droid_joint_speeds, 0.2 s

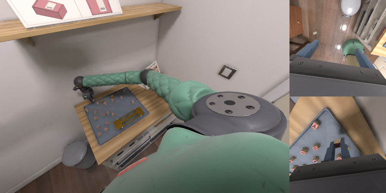R joints 62 22 -78 79 64 -85 -7, 852 -24 78, 0 0 -100, 88 -47 0, 18. L joints -10 83 4 129 80 -90 38, 522 507 283, 0 0 -100, 0 -100 0, 110. Torso joints 827. Base. Head -38 49. Camera 124 -42 783, 50 -41 -76, -62 -78 1

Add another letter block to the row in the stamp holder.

[-0.05, 0.35, 0.06, 0.37, 0.01, -0.05, 0.28, 0.92, 0.01, 0.00, 0.00, 0.00, 0.00, 0.00, 0.00, 0.00, -0.001, 0.000, 0.000, 0.00, 0.00, 0.00]
